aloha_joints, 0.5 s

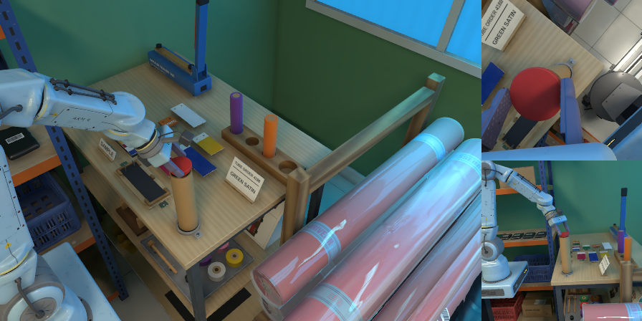R joints -3 3 14 129 -57 46 -103, 449 27 248, 40 -33 -85, -64 -77 0, 56. Torso joints 542. Base. Camera 126 -566 917, 47 54 -69, 75 -66 0
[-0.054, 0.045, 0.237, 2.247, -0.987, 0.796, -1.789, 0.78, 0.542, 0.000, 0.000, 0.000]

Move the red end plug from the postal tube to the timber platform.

[-0.003, 0.177, 0.188, 2.064, -0.977, 0.826, -1.878, 0.64, 0.542, 0.000, 0.000, 0.000]
